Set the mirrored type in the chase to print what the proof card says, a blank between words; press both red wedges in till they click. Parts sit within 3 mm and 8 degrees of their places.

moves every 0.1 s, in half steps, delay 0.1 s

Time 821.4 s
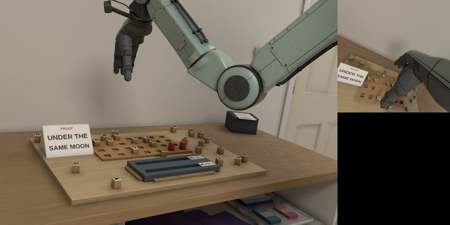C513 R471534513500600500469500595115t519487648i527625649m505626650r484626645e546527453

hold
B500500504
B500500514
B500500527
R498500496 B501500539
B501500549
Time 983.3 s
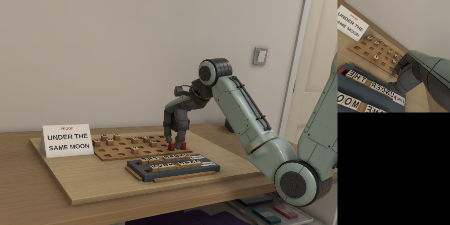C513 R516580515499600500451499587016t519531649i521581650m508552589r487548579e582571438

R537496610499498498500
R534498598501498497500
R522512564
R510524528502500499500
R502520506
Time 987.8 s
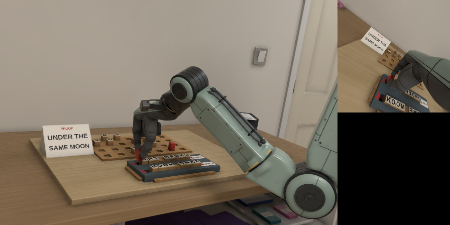C513 R491583484492599513451484586004t520541648i521573650m508554576r487551567e584573425

R502510499
R501504497
R502500495497500499500
R498502501491500493500
R495506509483500490500
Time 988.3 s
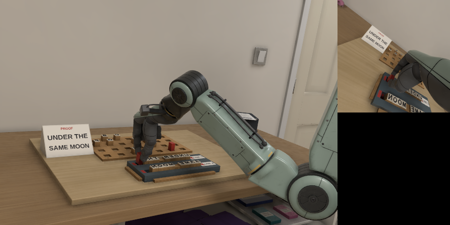C513 R491584483495599509451490586004t520541648i521573650m508554576r487551567e583573425

R495504509486500493500
hold
R502498499499500498500
hold
hold
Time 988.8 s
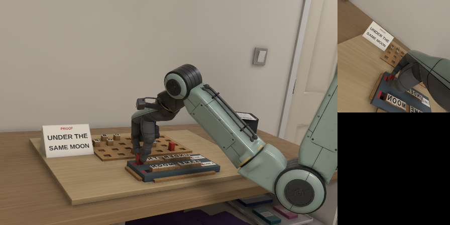C513 R491584484498600504450495587004t520541648i521573650m508554576r487551567e579572428

R497508499t501507498i501493498r500501500
R497512499t500502499i500498499
R499510498t500499500i500501500r500499500
Rr500499500
Rt500499500i500501500
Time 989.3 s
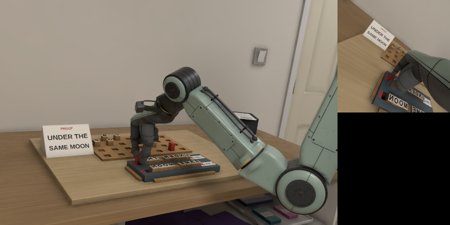C513 R491586484498600504451495587006t519539648i521575650m508554576r487551567e580572427

Rt500499500
R500496500t500497500i499503500
R500492500t500494500i499506500m500499503r500499504
R500472500t500494500m500497505r500499506
R502458499i500503500m500499509r500499506
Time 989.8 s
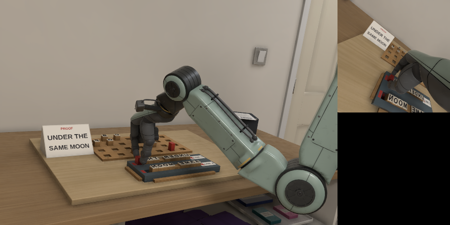C513 R491582484498600504450495587014t519533648i520581650m508552580r487549572e579572428

R511472485495496498500m500500505r500499507
R518498471491492493500t500499500m500500503r500499506
R512506478493494494500m500500503
Rr500500502
Rm500500503r500500501
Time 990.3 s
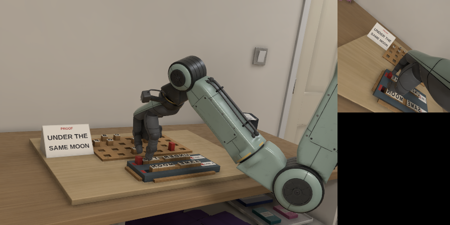C513 R493581479501600500447500585015t519532648i521581650m508552586r487548579e578572428

R500500500m500500503r500500501
hold
R500508500m500501502
R500516500498498501500
R501520502
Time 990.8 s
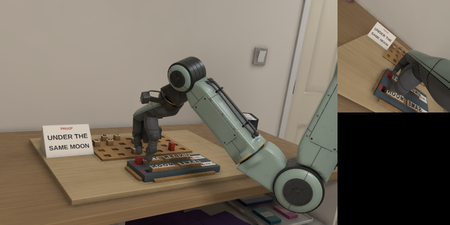C513 R493583479501600499447501585016t519532648i521581650m508552589r487548580e579572428

R501518502
R502526499
R502532499i499502501
R501536497
R503542497
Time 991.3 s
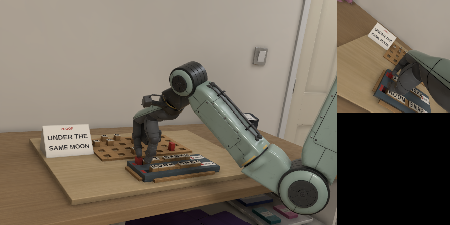C513 R493583480497600502447497584014t519532648i521577649m508552589r487548580e581572427

R503548497i499505502
R503552497i498506502
Ri498507503
R502552495i498509503
Ri498510503
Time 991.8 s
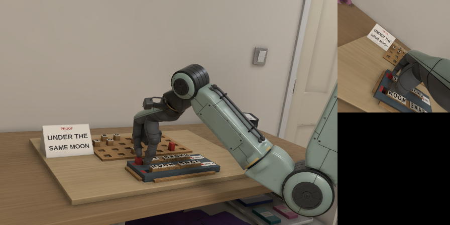C513 R493584480495600503447495585013t519532648i521576648m508552589r487548580e582572426

hold
R502550495i498512503
R503540497i497512504
R503526497493500488500i497513504
R501514497
R500500500i498513502
R501486502
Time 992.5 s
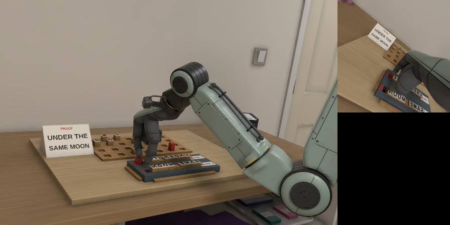C513 R493583479499600501447498585017t519532648i519584652m508552589r487548580e580572427

R501474508
R509478527i501494498
R521494550498502501500i501491498
R535504583i501492498
R543506610500502500500
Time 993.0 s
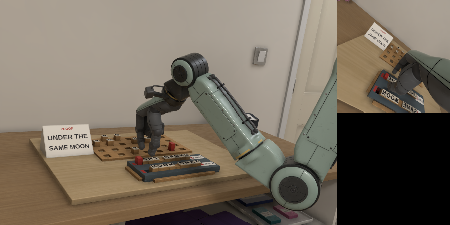C513 R496579487500600499447501585017t519532648i520583651m508553589r487548580e578571431

R547506623
R549506623502504499500
R550506620
R546508615
R535512589503502501500
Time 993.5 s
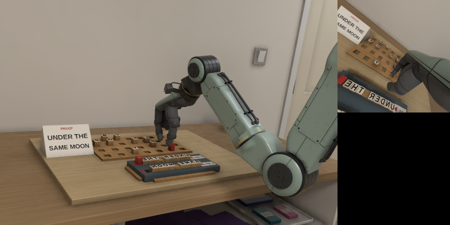C513 R509581520500600499449501586016t519532648i520582650m508552589r487548580e577569444

R524514557
R512510528502502499500
hold
hold
hold
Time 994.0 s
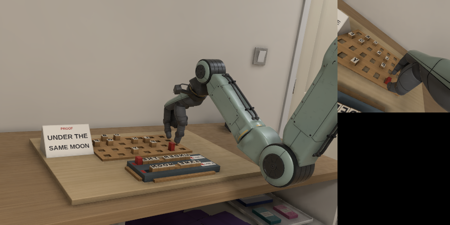C513 R514583531500600499450501587016t519532648i520582650m508552589r487548580e577568447

R500500500
hold
R500508500t500502500i500496500
R500520500501500502500t501503500i501494500
R503526501i501494500
R503522501t500503500i501494500
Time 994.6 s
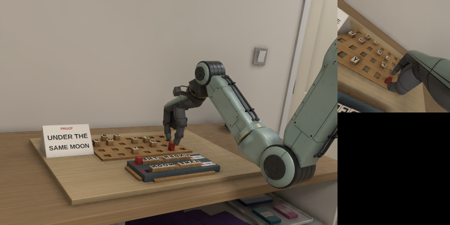C513 R514587531500600500450500587011t520534648i521576650m508552589r487548580e579569446

R500512500t500503500i501494500
Rt500503500i501494500
Rt500504500i501494500
Rt500499500i500499499
Rt500503499i500495498m500500499r500500499
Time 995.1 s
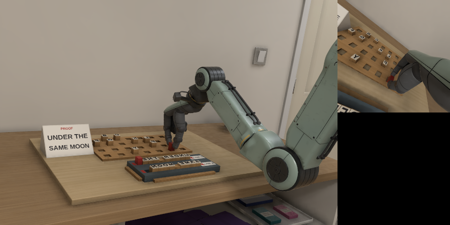C513 R514588531500600500450500587006t520537649i522571651m508552589r487548580e579569445

R500490500t501507498i501492497m500499496r500500496
R500468500t501510497i501490497
R500436500m500500496r500500496
R500408500t501510498m500500496r500500497
R496400484502500499500m500500496r500500497
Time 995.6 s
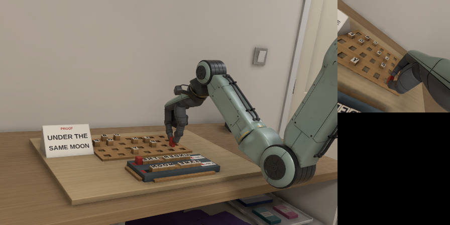C513 R514575531499600500450499587005t520537648i521569650m508552584r487548574e576567450

R487410453503500501500m500500496r500500497
R479436422503500503500m500500496r500501497
R472466397503500503500
R470490385504500505500m500500496r500501497
R468498381504500505500
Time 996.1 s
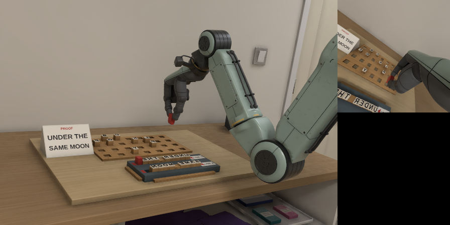C513 R509561513497600504450495587004t520537648i521570650m508552579r487549571e573568443

R468502381504500505500
R468502381504500505500m500502499r500502498
R470506385504500505500
R471512389503498503500
R477536412502498504500
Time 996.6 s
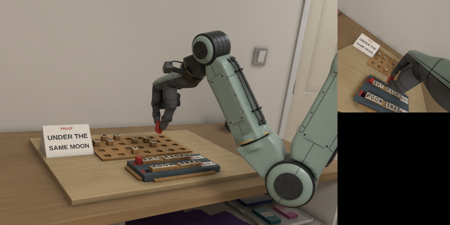C513 R500561481492599510451487586005t520537648i521570650m508554576r487552567e578572427

R489576457
R498594490
R501578502
R501548502
R500520500
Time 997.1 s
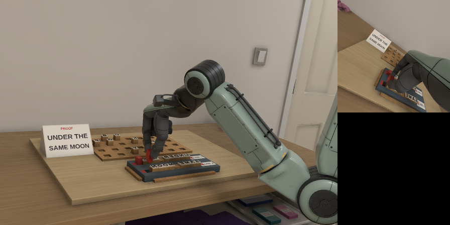C513 R498579473491599510450487586005t520537648i521570650m508554576r487552567e591574421

R500504500
hold
hold
R500506500499500498500
R500512500498502496500
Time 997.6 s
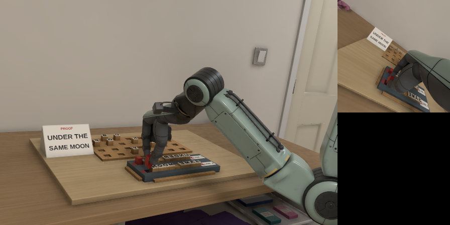C513 R498581473491599510450487586005t520537648i521570650m508554576r487552567e592574421

R500512500
R500510500
R503506497
R505502496497500499500
R501504502489500494500
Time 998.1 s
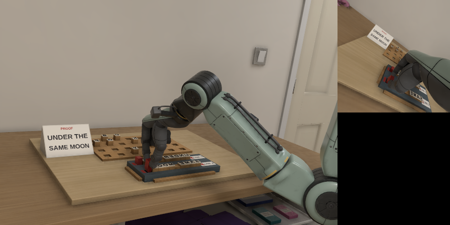C513 R498583472492599509451488586005t520537648i521570650m508554576r487552567e592574421

R495506509483500490500
R494504507488500492500
hold
hold
R502500499
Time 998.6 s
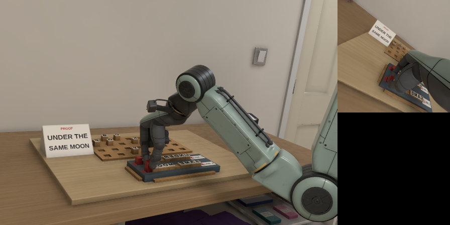C513 R498584473498600501451498587005t520537648i521570650m508554576r487552567e587573423

Rt500507498i501493498
R498506501t500502499i500498499
R500510500t500499500i500501500
R500508500
Rt500499500i500501500
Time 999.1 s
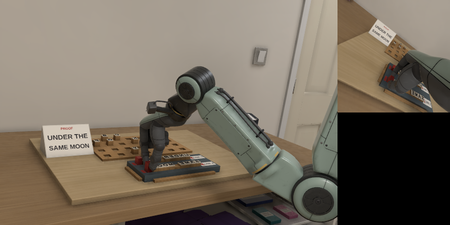C513 R498586473498600501451498587008t519536648i521571650m508554576r487552567e587573423

hold
R500498500t500497500i499503500
R500496500t501494500i499508500m500499503r500499504
R500492500t500495500i499508500m500499504r500498506
R501474497m500499509r500499506
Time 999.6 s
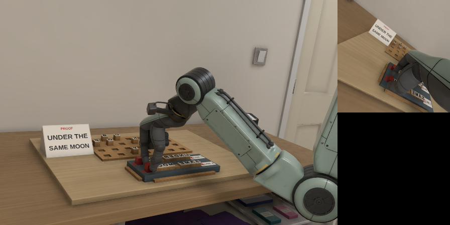C513 R498585473497600501451498587014t520532649i521577650m508554578r487551569e587573423

R504458494499498498500t500501500m500499505r500499507
R511474480498494496500r500499506
R518500466498492494500m499500503r500499505
R515508474m499501504
R505502491499498498500m500500503
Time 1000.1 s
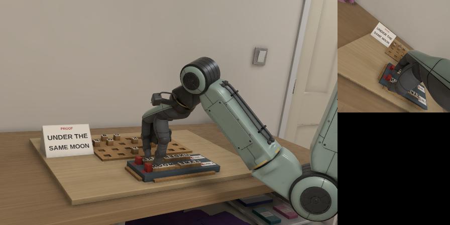C513 R501580468500600500447500585016t520532649i520581650m508552585r487549579e587573423

R500500500m500500503
hold
Rm500500502
hold
R500506500
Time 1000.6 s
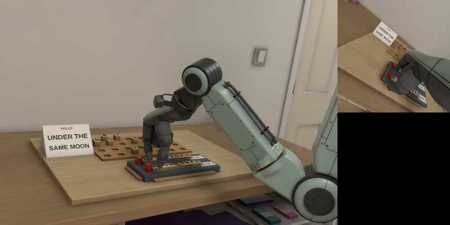C513 R501581468500600500447500585016t520532649i520581650m508552589r487549579e587573423

R498516501
R498520501
R500520500
R502524499
R502530499i500502500
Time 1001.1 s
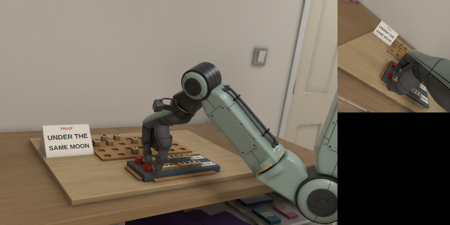C513 R500583468499600501447498585015t520532649i521579649m508552589r487549579e589573422

R502536499i499503501
R501542497
R502546495i499505502
R502552495i499507502
R502554495i499507503
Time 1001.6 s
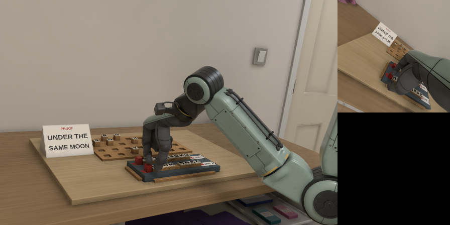C513 R500584469496600503447495585014t520532649i521577648m508552589r487549579e591574422

R501554493i499508503
Ri498509504
Ri498510504
Ri498511504
Rt500499500i498513503
